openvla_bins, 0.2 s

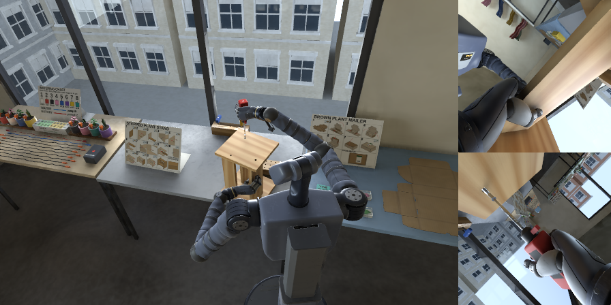R 64 -236 1616, -24 -57 78, -90 43 4, 0, tips 24 33 125, 21 47 113, 5 33 95, -8 32 94, -26 43 104. L 147 139 1651, 53 -75 40, -82 -35 45, 11, tips 16 -33 124, 21 -59 126, 3 -60 125, -13 -59 121, -27 -59 109. Base. Camera 2225, -8 -74 -67

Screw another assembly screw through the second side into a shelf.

128 131 130 128 128 128 0 128 128 128 128 128 128 128 128 128 128 128 128 128 128 128 128 128 128 128 128 128 0 128 128 128 128 128 128 128 128 128 128 128 128 128 128 128 128 128 128
